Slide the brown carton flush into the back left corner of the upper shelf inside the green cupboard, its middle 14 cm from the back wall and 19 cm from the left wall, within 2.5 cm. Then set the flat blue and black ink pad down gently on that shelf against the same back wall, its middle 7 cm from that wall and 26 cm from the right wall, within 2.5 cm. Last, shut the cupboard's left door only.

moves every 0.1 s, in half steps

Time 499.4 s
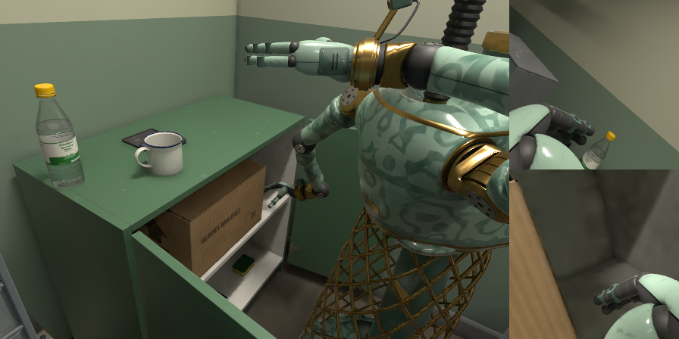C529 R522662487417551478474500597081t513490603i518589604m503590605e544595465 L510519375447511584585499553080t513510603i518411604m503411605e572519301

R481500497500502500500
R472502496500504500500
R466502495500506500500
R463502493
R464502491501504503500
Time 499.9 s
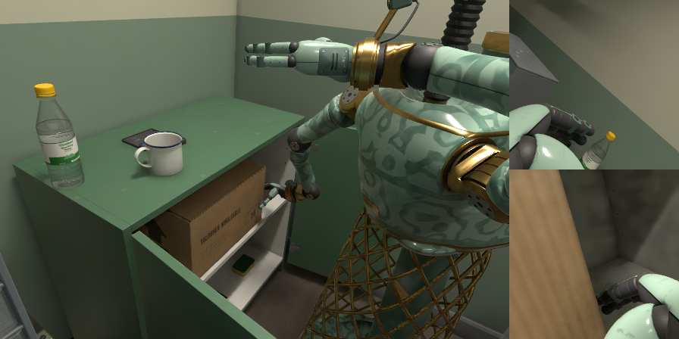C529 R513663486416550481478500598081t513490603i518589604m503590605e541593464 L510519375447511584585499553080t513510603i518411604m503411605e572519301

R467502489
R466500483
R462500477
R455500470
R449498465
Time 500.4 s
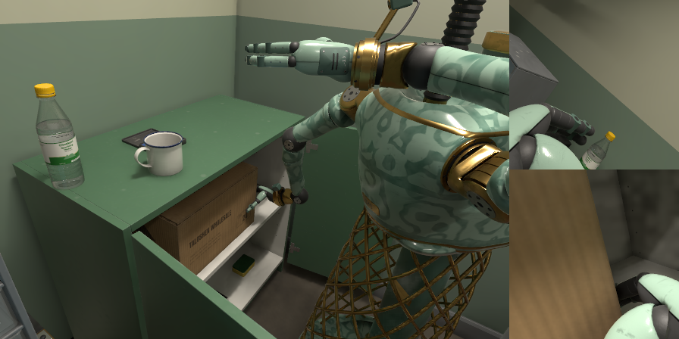C529 R503663481415550482479500598081t513490603i518590604m503590605e536592462 L510519375447511584585499553080t513510603i518411604m503411605e572519301

R445498463
R443498462500500500500
R443498462
R444500460i500499501
R443500462
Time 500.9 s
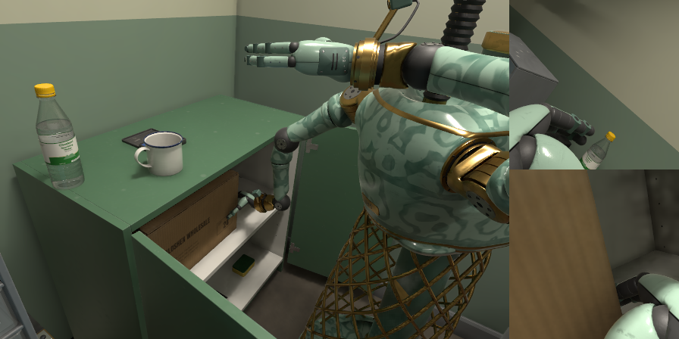C529 R486663470415550482479500598081t513489603i518589604m503590605e530590456 L510519375447511584585499553080t513510603i518411604m503411605e572519301

R445498463
R449498465i500499500
R454498468
R464498473
R474498481i501502499
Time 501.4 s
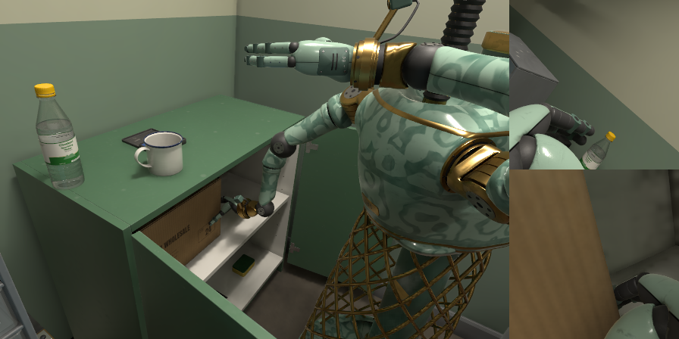C529 R473663462415550482479500598081t513488603i517586605m503590605e527591449 L510519375447511584585499553080t513510603i518411604m503411605e572519301

R480498487
R485500490i501503499
R489500491t500502501i500504499
R491498491
R494498494i500503499
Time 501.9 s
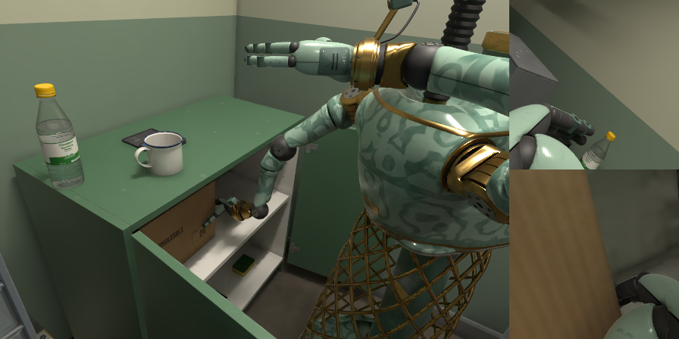C529 R470663459415550482479500598081t513490603i518590604m503590605e527592446 L510519375447511584585499553080t513510603i518411604m503411605e572519301

R497498496t500501500i500501500
Rt501500500i500499500
Rt500499500
hold
Ri500499501
hold
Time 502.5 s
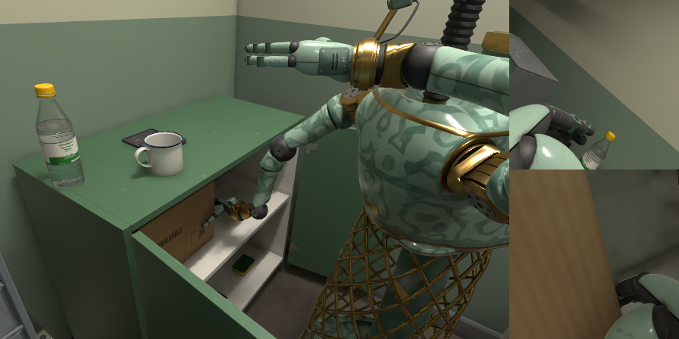C529 R469663459415550482479500598081t513489603i518590604m503590605e527592446 L510519375447511584585499553080t513510603i518411604m503411605e572519301

hold
hold
R503496499
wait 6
Ri500499500
hold
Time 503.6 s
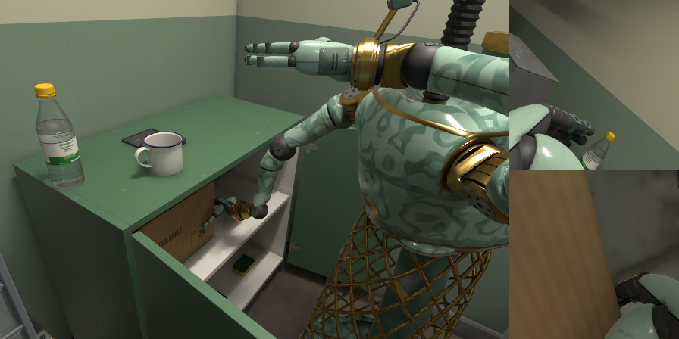C529 R469663459415550482479500598081t513489603i518589604m503590605e527592446 L510519375447511584585499553080t513510603i518411604m503411605e572519301

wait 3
Ri501499500
hold
Ri501498500
Ri500497501
R505498498i500496501
R512498500i500494502
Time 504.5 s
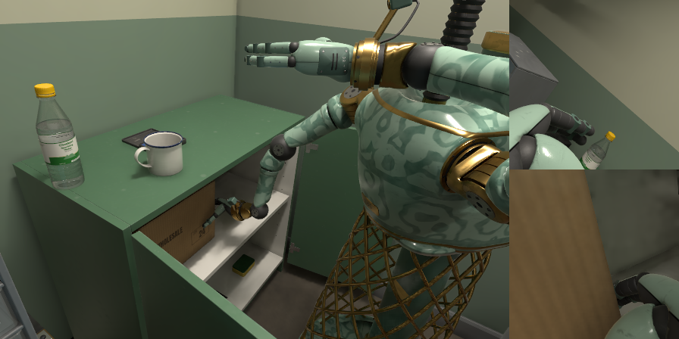C529 R470663459415550482479500598081t513489603i518588604m503590605e527592446 L510519375447511584585499553080t513510603i518411604m503411605e572519301

R523496496i500493502
R535496494501502498500i500493502
R548492488501504494500
R559486476504504489500i500505499
R563474460505506482500i500508498
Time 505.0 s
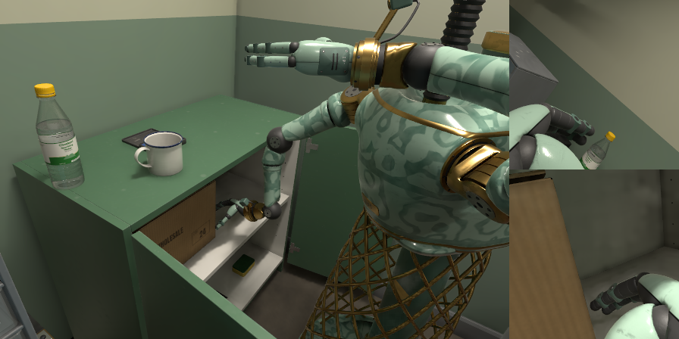C529 R482661455418556485482500598081t513489603i518583606m503590605e524588449 L510519375447511584585499553080t513510603i518411604m503411605e572519301

R560462444505508475500
R554450431505504471500i500504499
R545440427503500470500
R536432426501496469500
R528426429499494470500
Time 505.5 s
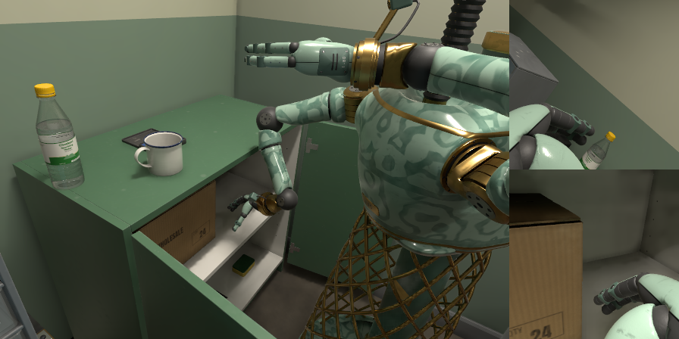C529 R495646437437577488483502599081t513489603i518589604m503590605e516574449 L510519375447511584585499553080t513510603i518411604m503411605e572519301

R524424431496490470500e481438501
R522420435495486472500e486438504
R519416440496484475500e490438501
R518414443495484477500
R517410448494482478500
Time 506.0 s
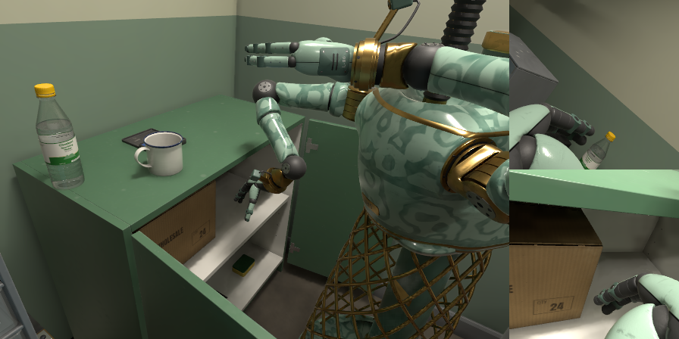C529 R501624420460589478472511595081t513489603i518589604m503590605e513557450 L510519375447511584585499553080t513510603i518411604m503411605e572519301

R517406452495478481500
R513402459494476485500
R506400469495476488500
R495400484495474493500e531444542
R485404498493474496500e542460560
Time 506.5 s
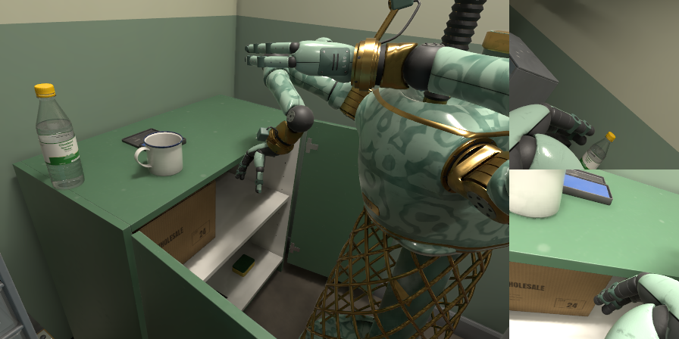C529 R503597413476591467453519586081t513489603i518589604m503590605e517538456 L510519375447511584585499553080t513510603i518411604m503411605e572519301

R468416517496476500500
R451430535496476503500
R439448549495478504500
R430466560496482507500
R427480567499484511500
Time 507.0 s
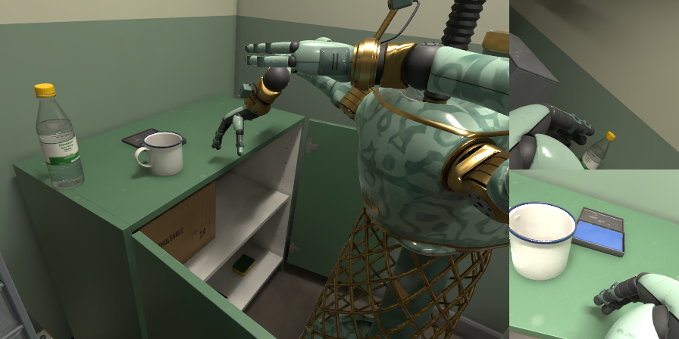C529 R487582424481589459436521574081t513489603i518589604m503590605e532539475 L510519375447511584585499553080t513510603i518411604m503411605e572519301

R423492569499484513500 L503500499
R421498568498484515500
R421502568499484518500
R418504566500484521500
R413506562503484524500
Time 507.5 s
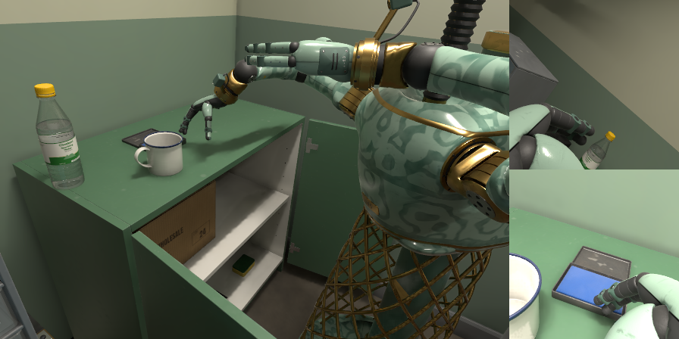C529 R465582443475585454423511563081t513489603i518589604m503590605e539547482 L510519376447511584585499553080t513510603i518411604m503411605e572519301

R416506552504484525500
R423506540503486524500
R437504527502490522500
R457502515502494517500
R476500507501498510500
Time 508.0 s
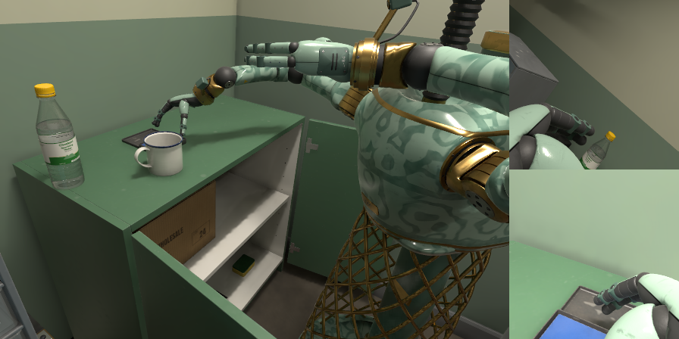C529 R448584451466581453416497554081t513489603i518589604m503590605e536547480 L510519375447511584585499553080t513510603i518411604m503411605e572519301

hold
hold
hold
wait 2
R502500496
hold
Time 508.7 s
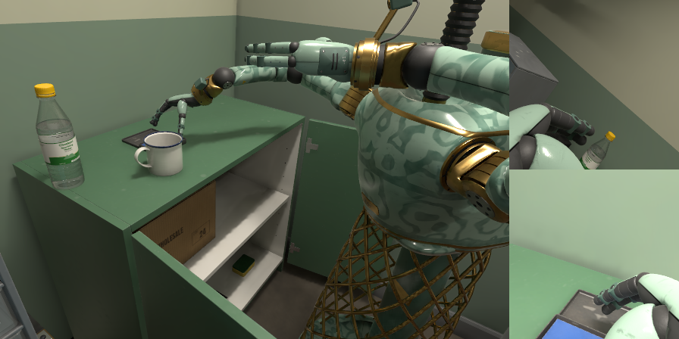C529 R447584451465581453416495555081t513489603i518589604m503590605e535547479 L510519375447511584585499553080t513510603i518411604m503411605e572519301

R504500497
hold
hold
R500504500
R496512500
R490520501
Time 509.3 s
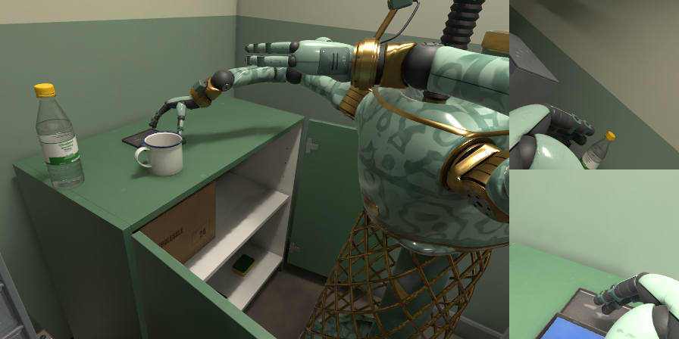C529 R446585451465581453416495555081t513489603i518589604m503590605e534547479 L510519375447511584585499553080t513510603i518411604m503411605e572519301

R486526504
R489528503
R495526502
R500520500
R504516497
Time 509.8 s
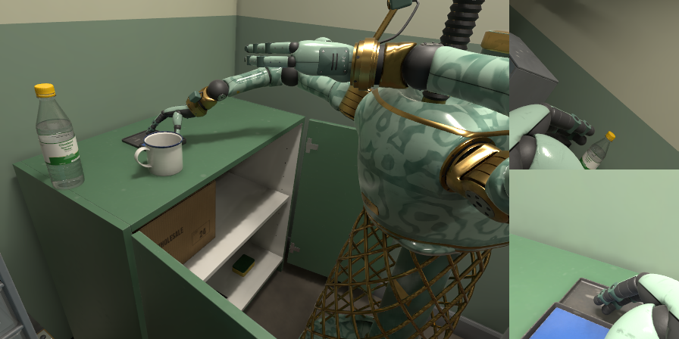C529 R443592452465581453416495555081t513489603i518589604m503590605e531548476 L510519375447511584585499553080t513510603i518411604m503411605e572519301

R504512497
R504508497
hold
hold
Rt500504501i500493501m500496500
Rt500512501i500485501m500488500
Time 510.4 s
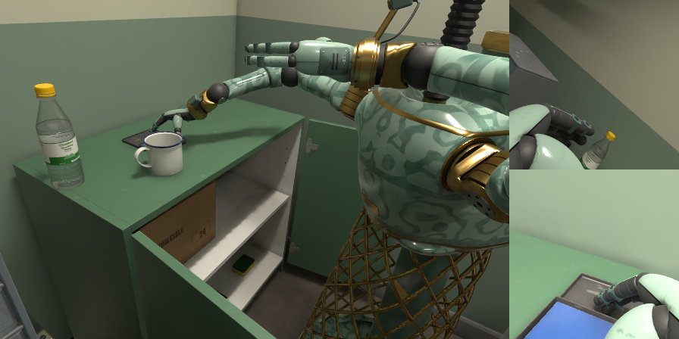C529 R443594452464581453416495555081t513490603i518589604m504590605e531549476 L510519375447511584585499553080t513510603i518411604m503411605e572519301

Ri500485501m500488500
Rt500513500i500489500m500488500
Rt500502500i500499500m499500500
Rt501508501i499496500m500499500
Rt501513502i499492501m500496501
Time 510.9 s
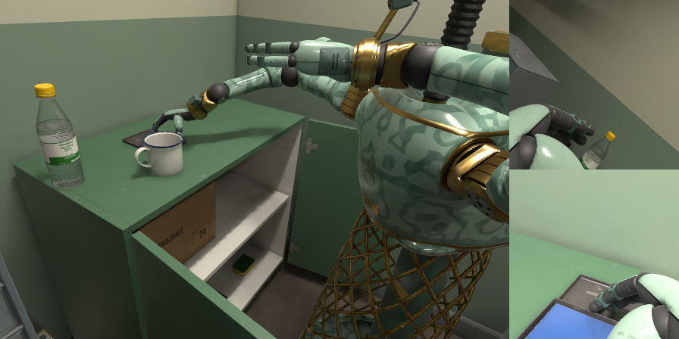C529 R443594452464581453416495555070t512497604i518578605m504582605e531549476 L510519375447511584585499553080t513510603i518411604m503411605e572519301

Rt501518502i499489501m500494501
Rm500494500
R503502499t501517500i499489500m499491500
Rm499492500
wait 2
R504498497
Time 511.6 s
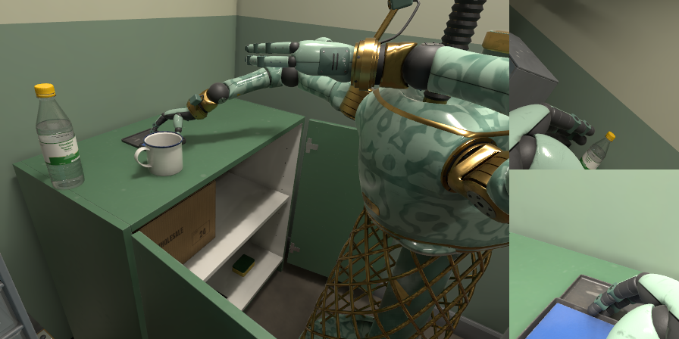C529 R443594452464581453416494555065t512501605i518574606m504582605e531549476 L510519375447511584585499553080t513510603i518411604m503411605e572519301

R505492498
R508480498
R511468497
R510454499501502503500
R505444503500504504500
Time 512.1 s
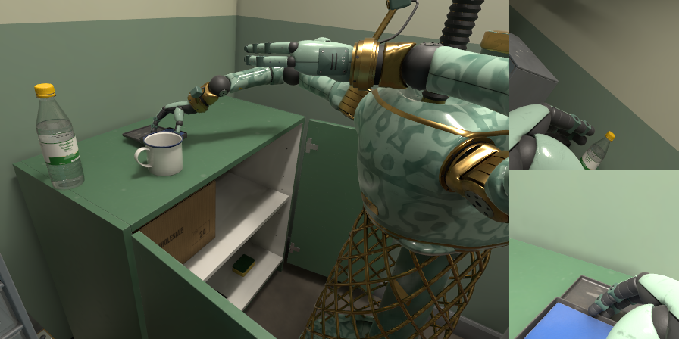C529 R444587453464581454417494555064t513501605i517574606m503581605e533547478 L510519376447511584585499553080t513510603i518411604m503411605e572519301

R498432508501506507500
R491424509503506511500e497490496
R495420497503502511500
R504424480501496510500
R519432453501490510500t500517500m501494500
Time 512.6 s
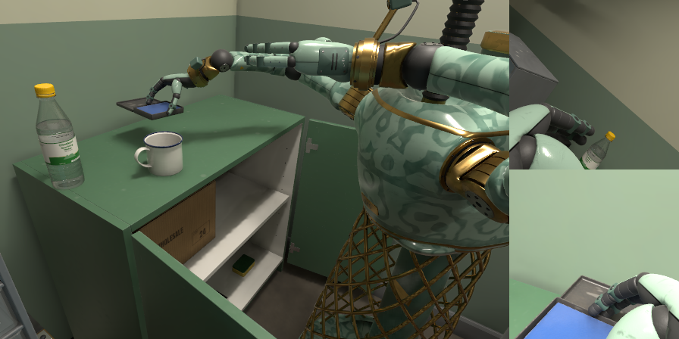C529 R443568452456578455419487557064t513501605i517574606m503581605e534544478 L510519376447511584585499553080t513510603i518411604m503411605e572519301

R535444432502482508500
R544460419501478507500
R550474413500474504500
R556484410501472503500
R562492409503472504500
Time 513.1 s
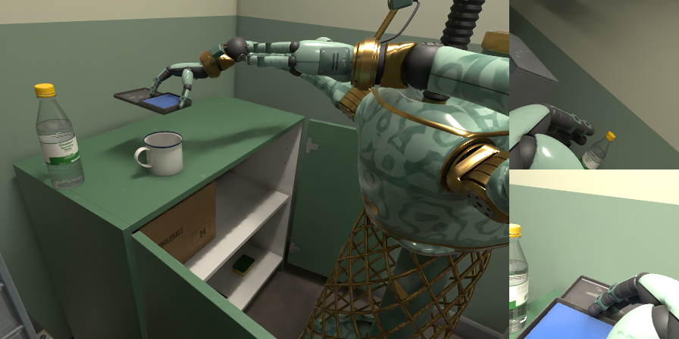C529 R453558434461576449411482541064t512501605i517574606m504581605e536541479 L510519375447511584585499553080t513510603i518411604m503411605e572519301

R564500409503470504500
R565506410501470503500
R569512412501470503500t499516500i500490500
R570518415501468503500
R571528421501468503500e488506493
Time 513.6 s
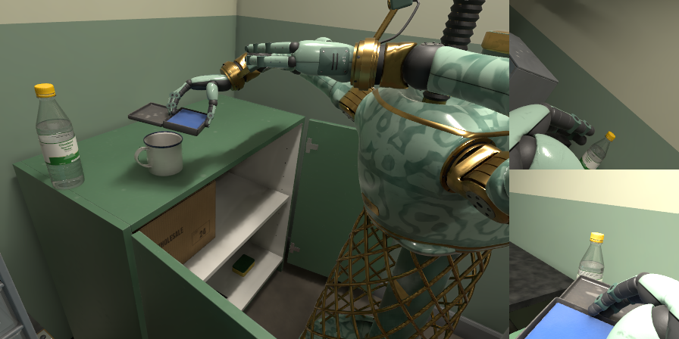C529 R472560408474576441404477513064t511501605i517574606m504581605e535540478 L510519375447511584585499553080t513510603i518411604m503411605e572519301

R571536425500470500500
R570544431501472498500
R569554437500472496500
R566564450499474493500
R562574461499478490500
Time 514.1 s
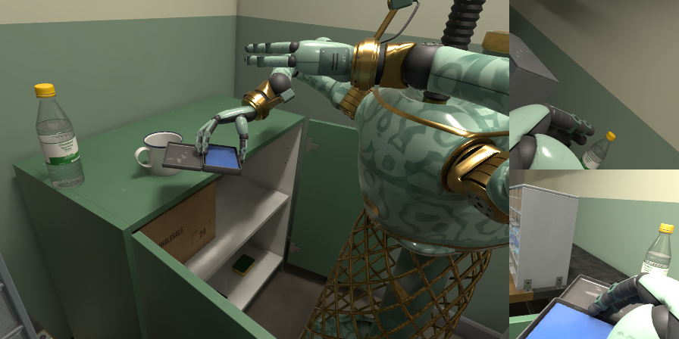C529 R490573390491577437403479488064t511501605i518574606m504581605e531542475 L510519375447511584585499553080t513510603i518411604m503411605e572519301

R557582472500482488500
R552588481501486487500
R547590494501492487500
R543592505501496487500t502516501
R537594516501502487500e503554504 Le496502498
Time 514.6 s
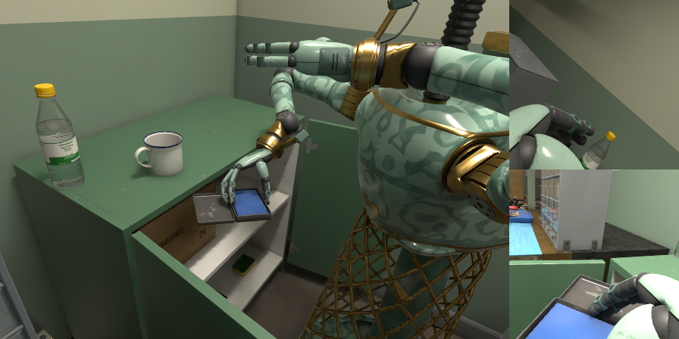C529 R504597387507577436403490478064t511501605i518574606m504581605e527552473 L510519375447511584585499553080t513510603i518411604m503411605e572519301

R532596525502506488500e510554508
R527594533504510489500
R523592540505512491500
R521590548505516491500
R520586555507520492500
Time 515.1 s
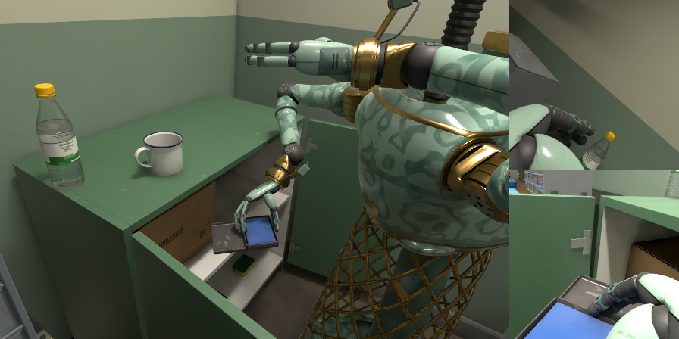C529 R511622396508577437401501488064t512501605i518574606m504581606e532565476 L510519375447511584585499553080t513510603i518411604m503411605e572519301

R517582560506522494500
R517578564505522496500
R516576570506522497500
R514572574508524498500
R512568577508526498500
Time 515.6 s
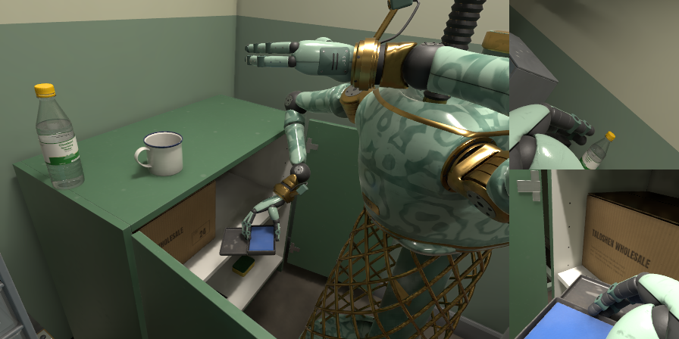C529 R515644415499580440401505510064t512501605i518574606m504581605e538571478 L510519376447511584585499553080t513510603i518411604m503411605e572519301

R511564579507526499500
R511562584506526501500
R509558587506526501500e518522501
R505554590506526501500
R500550591505526503500
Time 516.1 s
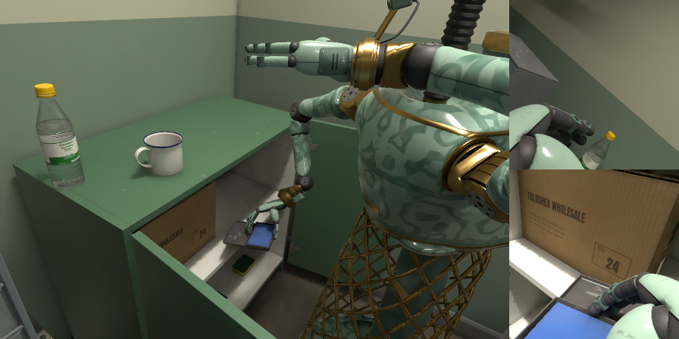C529 R516659436486583446405504531064t512501605i518574606m504581605e542577478 L510519375447511584585499553080t513510603i518411604m503411605e572519301

R495546591504526505500
R491542591505526507500
R488536585505524507500
R487530573505520507500
R490520552504516505500
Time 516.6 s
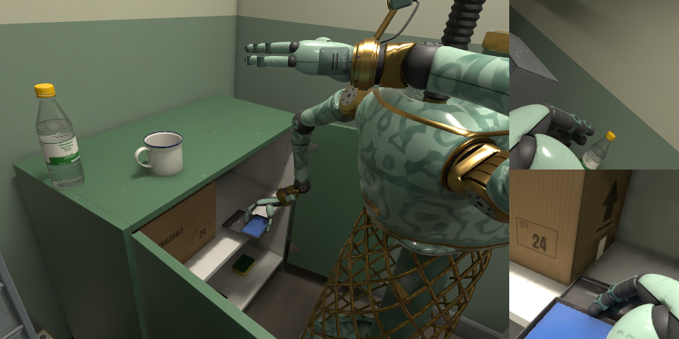C529 R513672462469583454415498553064t512501605i518574606m504581606e545585475 L510519376447511584585499553080t513510603i518411604m503411605e572519301

R494512531504510502500t500517500
R498506515502506501500
hold
hold
hold
hold
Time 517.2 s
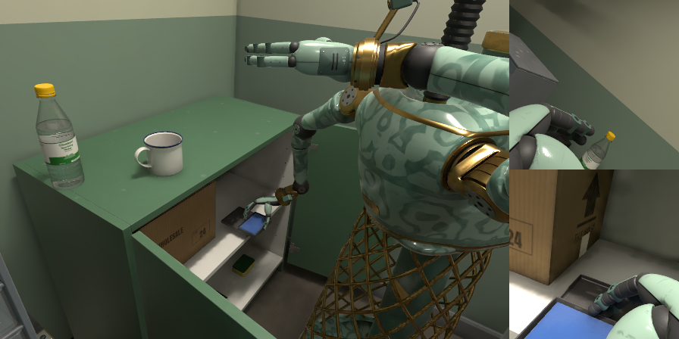C529 R512674467466583456418496557064t512501605i518575606m504581605e545587474 L510519375447511584585499553080t513510603i518411604m503411605e572519301

hold
R500500500
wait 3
R501498498
L504502497
R500498500e502498508 L504506497e499506502
Re503500511 L503510499e499510502
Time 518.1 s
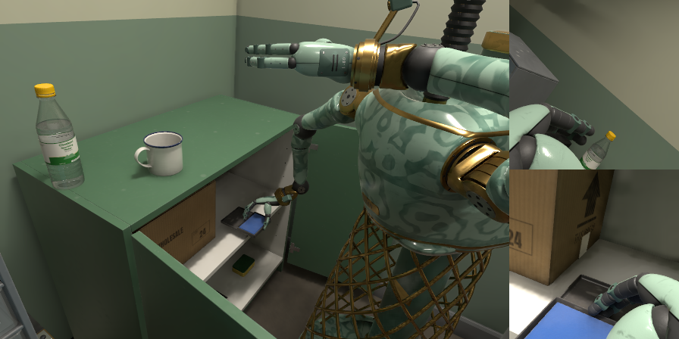C529 R512674467466583456418496557064t512501605i518575606m504581605e545587474 L510519375447511584585499553080t513510603i518411604m503411605e572519300

L503510499e497512501
Re499500511 L503514499e497514501
Re498500512 L504518497e497518501
R501496498e499500513 L504520497e497522501
Re499500513 L502522496e497522501
